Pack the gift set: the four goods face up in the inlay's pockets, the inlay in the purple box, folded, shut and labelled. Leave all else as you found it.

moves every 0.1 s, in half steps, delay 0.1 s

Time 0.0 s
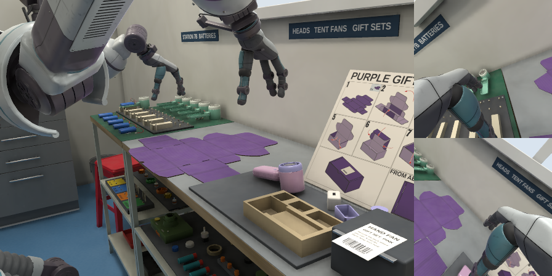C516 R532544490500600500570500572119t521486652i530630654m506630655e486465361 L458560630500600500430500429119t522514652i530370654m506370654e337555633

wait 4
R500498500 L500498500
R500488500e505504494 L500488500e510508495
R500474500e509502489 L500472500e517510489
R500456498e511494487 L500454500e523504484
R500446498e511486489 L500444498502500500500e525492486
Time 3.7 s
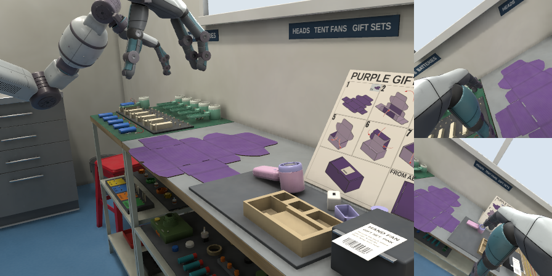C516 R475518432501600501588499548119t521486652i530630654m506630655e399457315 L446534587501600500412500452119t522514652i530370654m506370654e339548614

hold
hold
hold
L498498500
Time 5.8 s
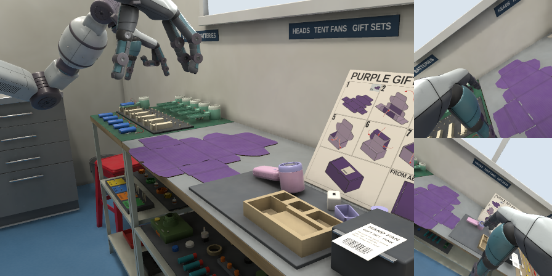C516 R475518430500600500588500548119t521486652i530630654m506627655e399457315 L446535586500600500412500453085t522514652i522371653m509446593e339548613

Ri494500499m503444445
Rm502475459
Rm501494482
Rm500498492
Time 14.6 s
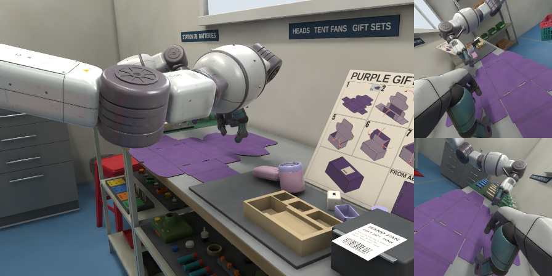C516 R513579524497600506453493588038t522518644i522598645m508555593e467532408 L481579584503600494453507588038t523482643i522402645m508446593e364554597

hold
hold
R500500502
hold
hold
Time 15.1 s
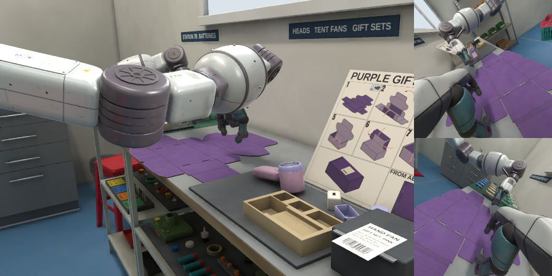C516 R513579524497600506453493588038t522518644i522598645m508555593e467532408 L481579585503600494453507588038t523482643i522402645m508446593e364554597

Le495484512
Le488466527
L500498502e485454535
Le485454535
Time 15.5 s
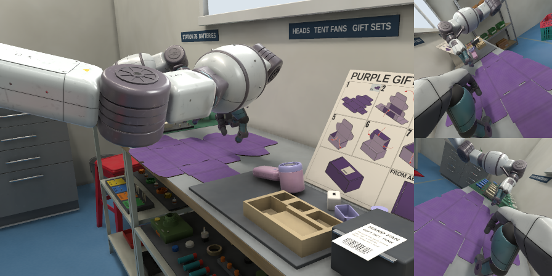C516 R513579524497600506453493588038t522518644i522598645m508555593e467532408 L481579585503600494453506588038t523482643i522402645m508446593e362549601

L500500500e487450535
Le489448533
Le490448529
Le492446527
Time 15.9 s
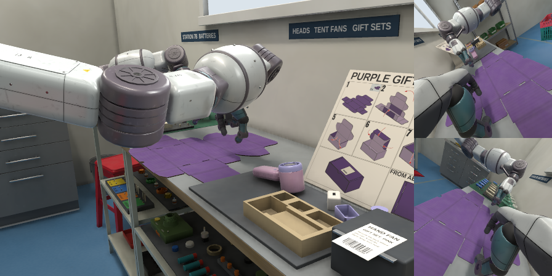C516 R513579524497600506453493588038t522518644i522598645m508555593e467532408 L481579585503600495453506588038t523482643i522402645m508446593e360541606

Le494444525
Le494448521
L500500500498500500500e497450516
Le499450514
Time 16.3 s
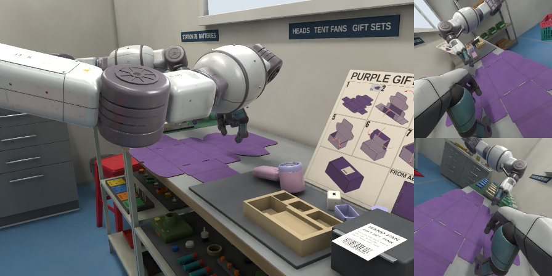C516 R513579524497600506453493588038t522518644i522598645m508555593e467532408 L481579585503600495453506588038t523482643i522402645m508446593e359530611

hold
hold
hold
hold
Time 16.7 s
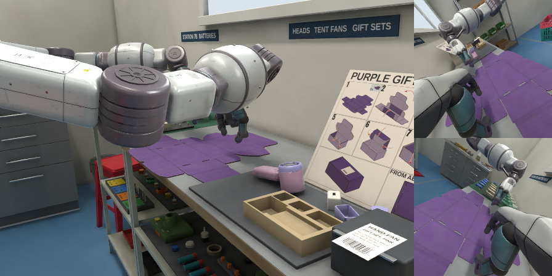C516 R513579524497600506453493588038t522518644i522598645m508555593e467532408 L481579585503600494453507588038t523482643i522402645m508446593e359524613

R494530499 L495528492
R486560497 L491556487e490522499
R482578496 L489572485e490528499
R488566499 L493560489e492526497
R492552499 L493548493e494522497
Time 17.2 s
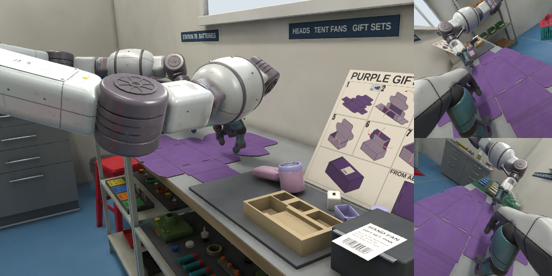C516 R511589524497600506453493588038t522518644i522598645m508555593e466537407 L479588583503600494453507588038t523482643i522402645m508446593e358527613

R496532500 L496532496
R498516500 L500514500
L500510500
hold
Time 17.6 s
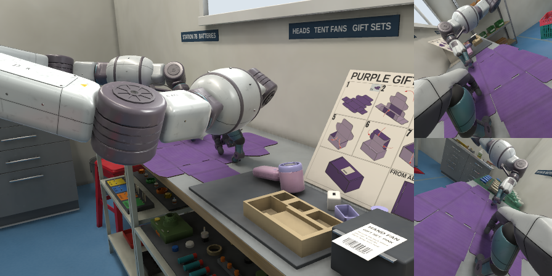C516 R510595523498600506453493588038t521518643i522598645m508555593e465539407 L478594582503600494453507588038t522482643i522402645m508446593e357530612

hold
R500510498
R500506496t502499501 L502508498
R495506506 L509508489
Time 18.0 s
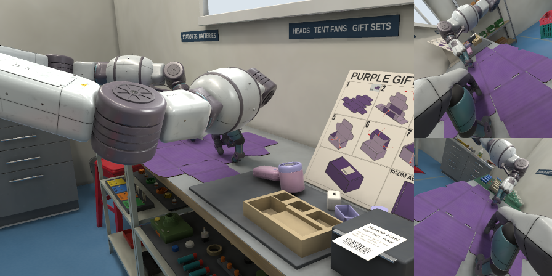C516 R510595523498600506453494588038t521519643i522598645m508555593e465539407 L478594582503600495453506588038t522482643i522402645m508446593e357530612

R488506519500500502500 L514506479500500502500
R486500523488500495500t503499500 L514500475511500507500
R490494521475500488500e515460533 L512494479523500514500t500499500
R488478523475500486500e517452535 L512478479525500514500t500497500
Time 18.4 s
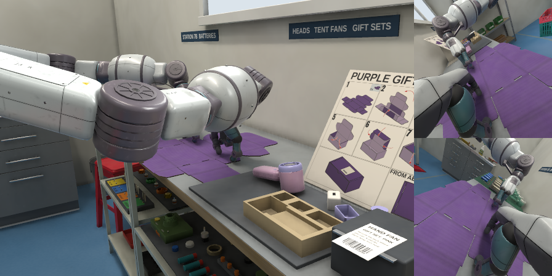C516 R509594525500600500453500588041t522515644i523598645m508555593e465539409 L480594579500600500452500588041t523485644i523402644m508446593e360529611

R484466525481500490500t501503499e513460533 L514466473521500510500
R480460530t500506498 L515460467508500505500t499494498
R479460534502500502500t500508498 L519460464498500498500t499492497
R479468536513500507500t499509497 L519468464487502493500t498491496
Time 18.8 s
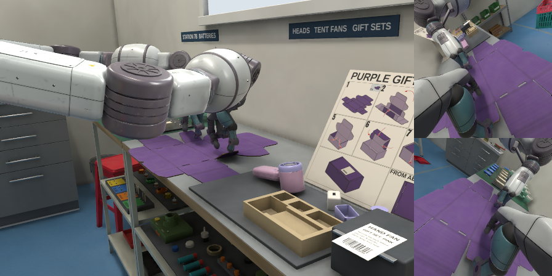C516 R507588529507599489453513587044t524512645i522598645m508555593e468531414 L482587576494599512452487587044t523488645i522402645m508446593e366521609

R483474532517500511500t500510497 L517474468481502492500t499490496
R497478506517500511500t500510496 L504480496481500492500t499490496e483508509
R516484475515500509500t500507497 L486486529483500493500t500493498e463508519
R535498441515500509500 L467498561485500493500e448514526
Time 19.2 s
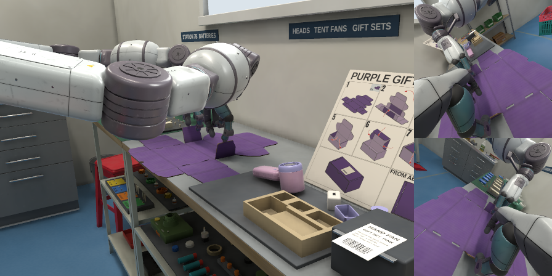C516 R506581531501600499453502588034t523522641i522598645m508555593e468531412 L483581574499600502452498588034t522478641i522402645m508446593e364522611

R538512429513500507500t500497502 L459510568487500493500t500503501e446522525
R526518448508500505500t500495502 L470518549492500495500t501505502e463518515
L490510521
R502500500
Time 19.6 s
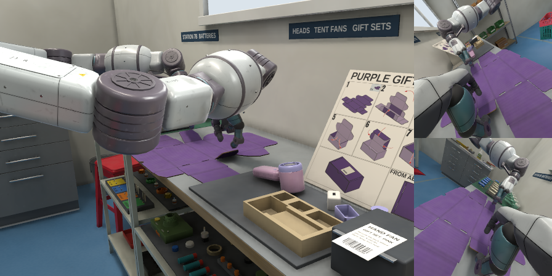C516 R510583521498600506453494588037t523519643i522598645m508555593e466534405 L478583583503600495453506588037t522481642i522402645m508446593e356525614

L500502502
R500500500
hold
hold
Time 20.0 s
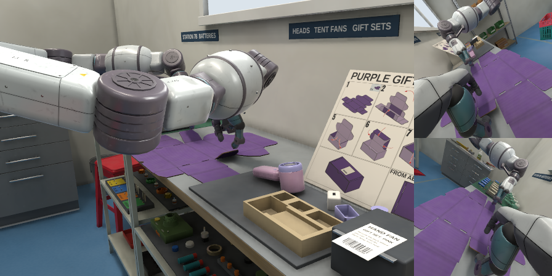C516 R511583521498600505453494588038t523518643i522598645m508555593e466534405 L478583583503600495453505588038t523482643i522402645m508446593e356525614

R498498500 L500498498
hold
hold
R500500500
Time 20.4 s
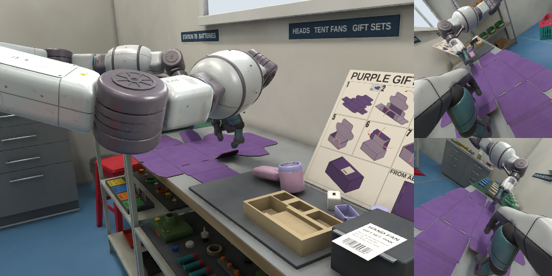C516 R510583521498600505453494588038t523518643i522598645m508555593e466534404 L478582583503600495453505588038t523482643i522402645m508446593e356524614

hold
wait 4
R500530500502500502500 L500528500496500498500
R498554502506500503500 L502554498492500497500
R491560513513500509500 L507560487487500493500
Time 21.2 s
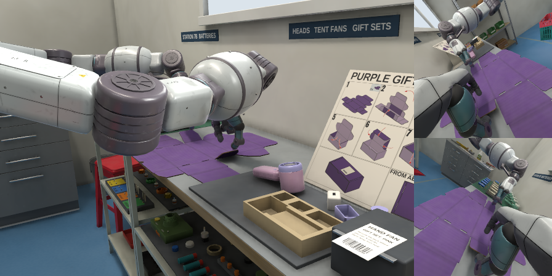C516 R510586521497600506453493588038t523518643i522598645m508555593e466534405 L478585582503600494453507588038t523482643i522402645m508446593e356525614

R486532527519500510500 L516532475483500489500
R479502536525500514500 L519500464475500486500
R477478536531500515500e488530501 L519480460470500482500e497534490
R481468534534500517500 L519468464466500481500e493534491
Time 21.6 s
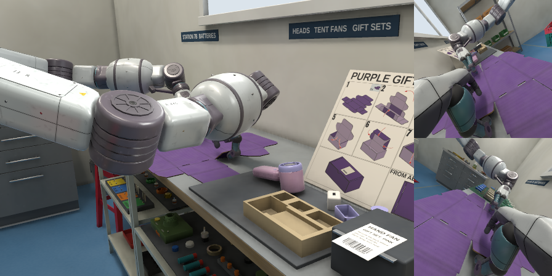C516 R506590529488597523454474585039t523518643i522598645m508555593e463544406 L482590576512597477454526585038t523482643i522402645m508446593e355536611

R483468532536500519500 L517468466464500479500e495540488
R481480534536500521500 L519480466464500479500
R481496534536500519500t500501501 L519496466466500481500t499499500
R482518530529500516500 L516516471471500484500
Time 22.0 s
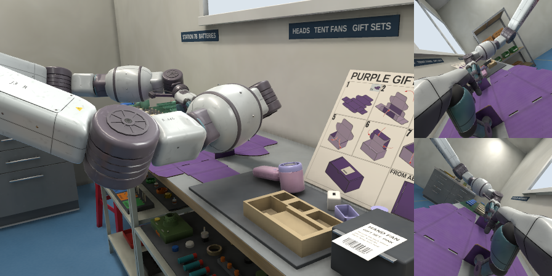C516 R502585536476586545459449576040t523516643i522598645m508555593e459553408 L486584568524586456459551576039t523483643i522402645m508446593e355545608

R488532521521500510500 L512532479479500490500
R493528515511500507500t499501500 L507530487487500493500
R497516508
R497504508 L498504504
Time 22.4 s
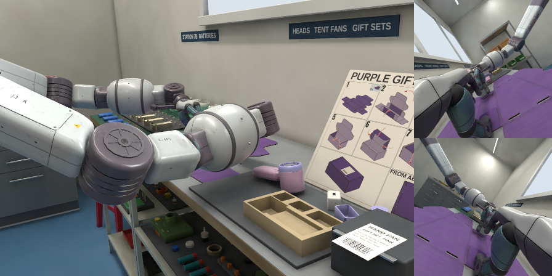C516 R501588539472580553462440571037t522519643i522598645m508555593e456558410 L487588565529580447462560570037t522481643i522402645m508446593e355551604

R493504513 L495504510
R491504517 L491504515
R491506517 L491502515t501502501
R493506511t501498501 L495502510
